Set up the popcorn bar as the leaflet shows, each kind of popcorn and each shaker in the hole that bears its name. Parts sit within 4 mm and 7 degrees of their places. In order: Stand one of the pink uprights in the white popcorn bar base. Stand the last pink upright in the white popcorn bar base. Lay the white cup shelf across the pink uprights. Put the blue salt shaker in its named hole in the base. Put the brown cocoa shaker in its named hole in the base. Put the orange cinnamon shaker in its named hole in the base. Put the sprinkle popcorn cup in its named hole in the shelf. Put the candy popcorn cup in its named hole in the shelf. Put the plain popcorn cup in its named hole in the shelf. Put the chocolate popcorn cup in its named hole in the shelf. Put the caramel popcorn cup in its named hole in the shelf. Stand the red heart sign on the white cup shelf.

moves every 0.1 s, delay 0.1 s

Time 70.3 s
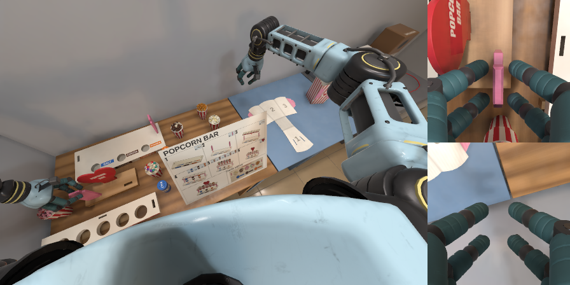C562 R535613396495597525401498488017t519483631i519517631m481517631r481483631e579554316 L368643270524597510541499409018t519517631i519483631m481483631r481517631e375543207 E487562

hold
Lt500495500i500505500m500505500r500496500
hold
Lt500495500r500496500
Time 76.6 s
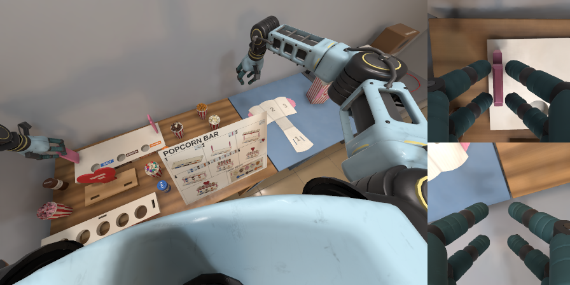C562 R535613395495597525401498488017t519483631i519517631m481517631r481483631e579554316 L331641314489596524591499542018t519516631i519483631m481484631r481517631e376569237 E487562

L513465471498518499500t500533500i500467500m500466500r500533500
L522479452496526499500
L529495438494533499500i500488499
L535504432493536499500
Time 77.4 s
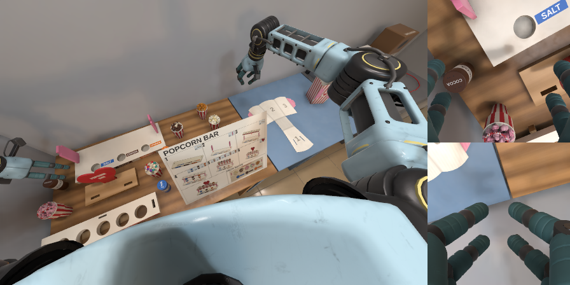C562 R535613396495597525401498488017t519483631i519517631m481517631r481483631e579554317 L347633284502599517598501483101t519559631i519442631m481442631r481558631e374544210 E487562

L554514439493538501500
L557514441493537502500
L560513445494537503500
L562513449494537503500
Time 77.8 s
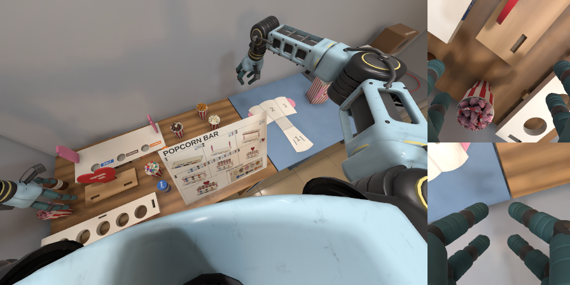C562 R535613396495597525401498488017t519483631i519517631m481517631r481483631e579554317 L361637267504599510586502449101t519559631i519442631m481442631r481558631e377536204 E487562

L562512453495536503500
L559512458495534503500
L552510465496529503500
L542508472498523502500
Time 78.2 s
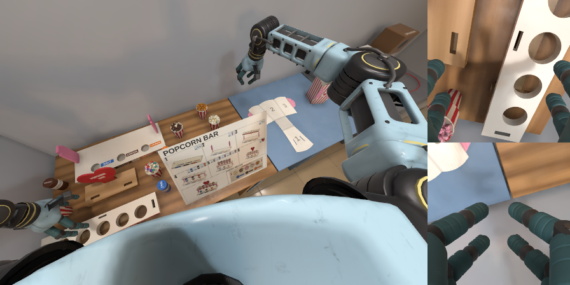C562 R535613396495597525401498488017t519483631i519517631m481517631r481483631e579554317 L380641252502600503559501419101t519559631i519442631m481442631r481558631e380528201 E487562

L528504483499515501500
L516502490
hold
hold
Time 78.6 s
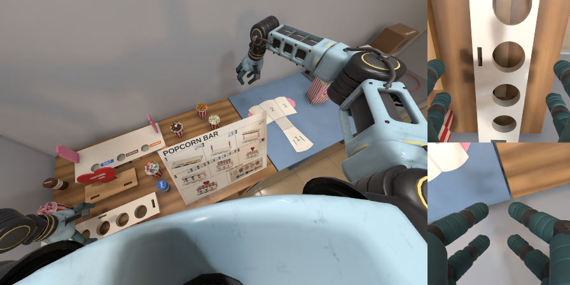C562 R535613396495597525401498488017t519483631i519517631m481517631r481483631e579554317 L390643245500600501542501409101t519559631i519442631m481442631r481558631e381526201 E487562

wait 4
L500500499
hold
hold
L500500499
hold
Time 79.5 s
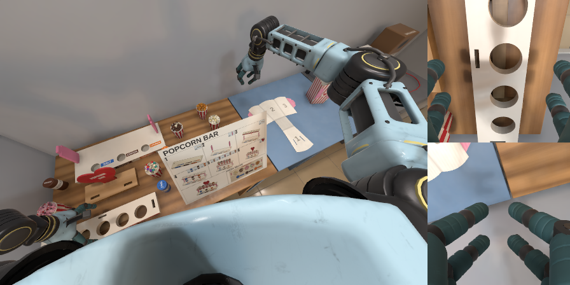C562 R535613396495597525401498488017t519483631i519517631m481517631r481483631e579554317 L391644245500600500541500409101t519559631i519442631m481442631r481558631e381526201 E487562

hold
L501513499
L500526498
L501540498
L500547499
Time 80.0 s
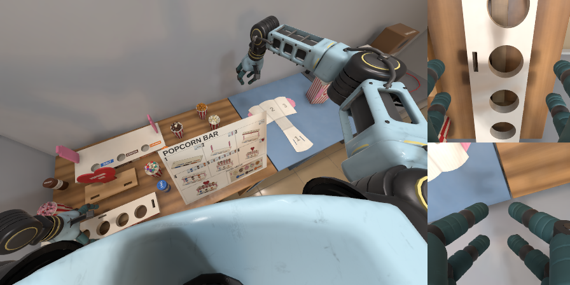C562 R535613396495597525401498488017t519483631i519517631m481517631r481483631e579554317 L390650245500600500541500409101t519559631i519442631m481442631r481558631e378532204 E487562

L501546499
L501539499
L501526499
hold
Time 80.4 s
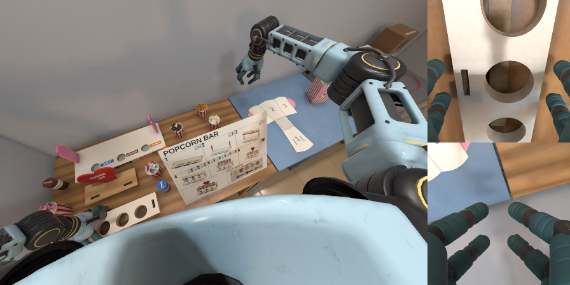C562 R535613396495597525401498488017t519483631i519517631m481517631r481483631e579554316 L391664244500600500541500409101t519559631i519442631m481442631r481558631e375543207 E487562

hold
hold
hold
Lt500495500i500505500m500504500r500495500
hold
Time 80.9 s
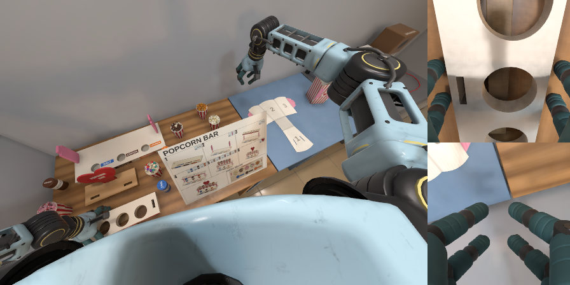C562 R535613396495597525401498488017t519483631i519517631m481517631r481483631e579554317 L390665244500600500541500409101t519559631i519442631m481442631r481558631e374544208 E487562

Lt500495500m500504500r500495500
Lt500495500i500504500m500504500r500495500
Lt500495500i500504500m500504500r500495500
Lt500495500i500505500m500504500r500495500
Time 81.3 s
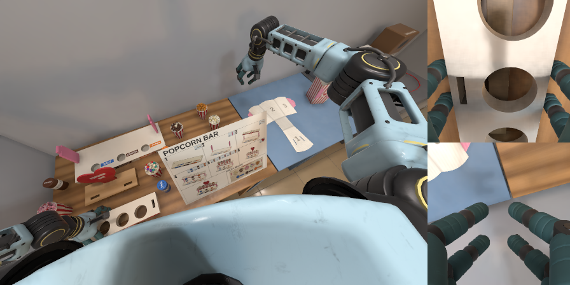C562 R535613396495597525401498488017t519483631i519517631m481517631r481483631e579554317 L390665245500600500541500409088t519552631i519448631m481447631r481552631e374544208 E487562

Lt500501500i500505500m500504500r500495500
Lt500495501i500507501m500507501r500492501
Lt500483500i500525500m500524500r500475500
Lt500472497i500541495m500540495r500459494
L501498499t500469496i500546492m500545492r500454491
L501490499m500546493
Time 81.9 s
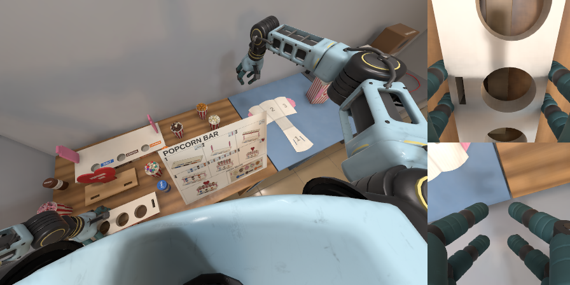C562 R535613396495597525401498488017t519483631i519517631m481517631r481483631e579554317 L390665245500600500541500409082t519548631i519450631m481450631r481548631e374544208 E487562

L501479500t500471497m500546492
L501464502
L500452505
L498441514e515463483
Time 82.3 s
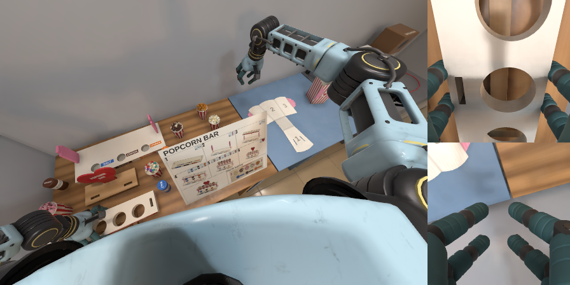C562 R535613396495597525401498488017t519483631i519517631m481517631r481483631e579554317 L390656245500600500541500409081t519547631i519450631m481450632r481547631e376537205 E487562

L497436524500499500500e516466483
L495438538
L493445549
L492456561
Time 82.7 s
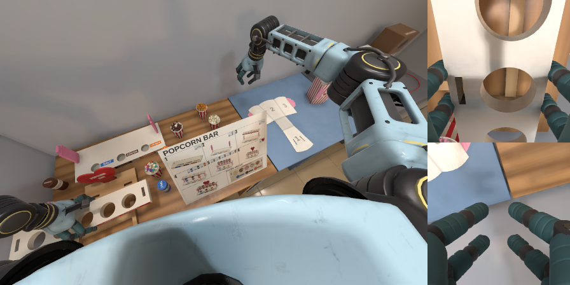C562 R535613396495597525401498488017t519483631i519517631m481517631r481483631e579554317 L388636256500600500542500409081t519547631i519450631m481450632r481547631e380528201 E487562

L490466569
L489476574500499500500
L488484577
L489491578
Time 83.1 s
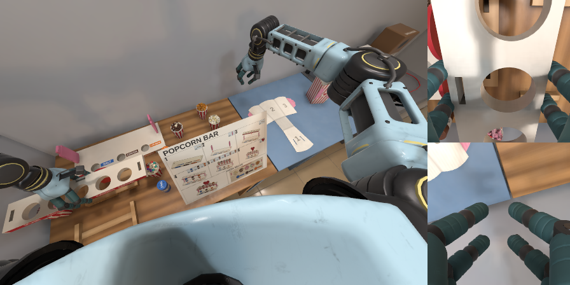C562 R535613396495597525401498488017t519483631i519517631m481517631r481483631e579554317 L385628275500600499542499409081t519547631i519450631m481450632r481547631e376537206 E487562

L489496578501499500500
L489499578e503567562
L489501578e511557568
L489501579501499501500
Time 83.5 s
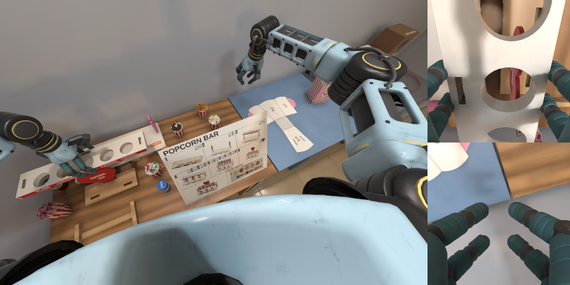C562 R535613395495597526401498488017t519483631i519517631m481517631r481483631e579554316 L380627303501600499543499410081t519547631i519450631m481450632r481547631e374564227 E487562

L490502578
L491503574501499502500
L491506568
L493512553
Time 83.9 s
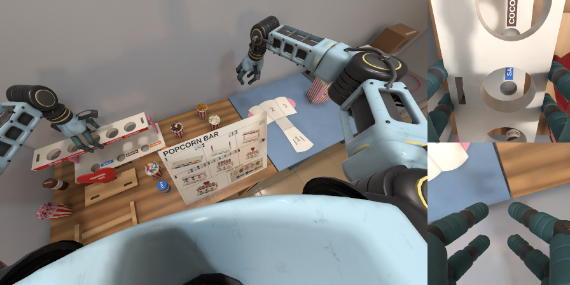C562 R535613395495597525401498488017t519483631i519517631m481517631r481483631e579554316 L376629327502600499544498410081t519547631i519450631m481450632r481547631e382573251 E487562

L495517536
L497515520
hold
hold
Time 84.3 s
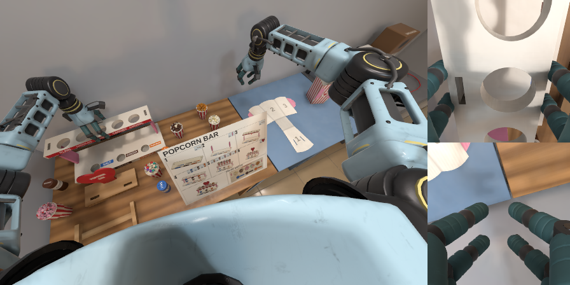C563 R535613395495597525401498488017t519483631i519517631m481517631r481483631e579554315 L375633336501600499544499410081t519547631i519450631m481450632r481547631e387574260 E487562

hold
L501499499501499501500
hold
hold
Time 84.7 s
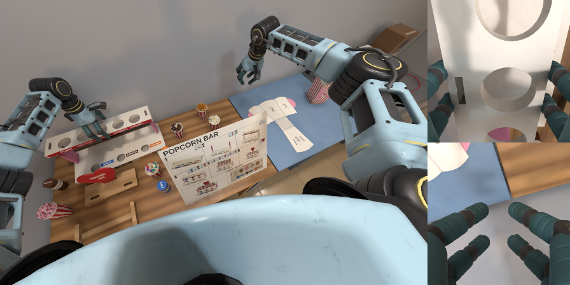C562 R535613395495597525401498488017t519483631i519517631m481517631r481483631e579554316 L375634337500600500544500410081t519547631i519450631m481450632r481547631e388575261 E487562

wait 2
L501500498
L501502498
L501504498
L501505499
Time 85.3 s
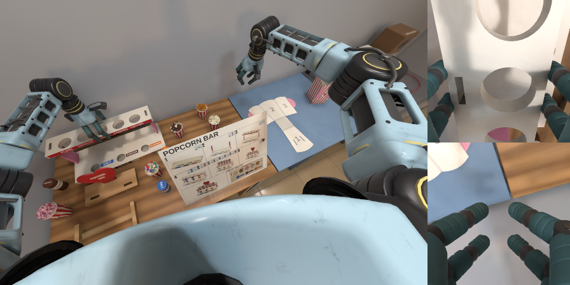C562 R535613395495597525401498488017t519483631i519517631m481517631r481483631e579554316 L375635337500600500545500411081t519547631i519450631m481450632r481547631e388575261 E487562

L501505499
L501506499
L500506499
L500506499
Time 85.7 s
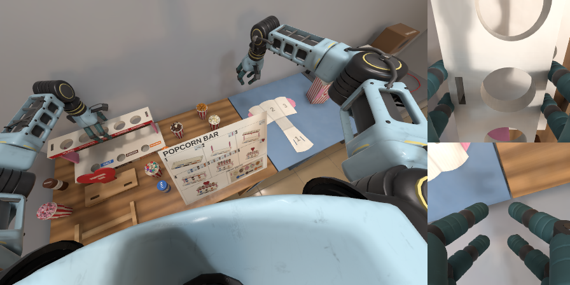C562 R535613395495597525401498488017t519483631i519517631m481517631r481483631e579554316 L375637337500600500545500411081t519547631i519450631m481450632r481547631e388576261 E487562

L500505498
L501506498500500501500
L501506498
L501506499
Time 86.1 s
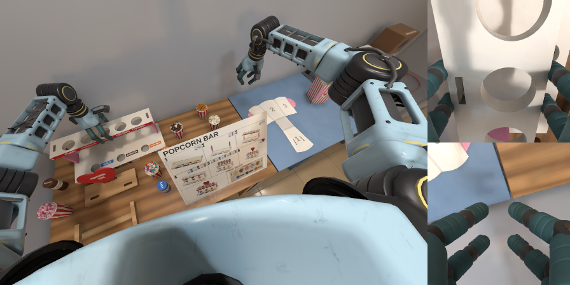C562 R535613395495597525401498488017t519483631i519517631m481517631r481483631e579554316 L375639337500600500545500411081t519547631i519450631m481450632r481547631e389576261 E487562

hold
hold
hold
hold
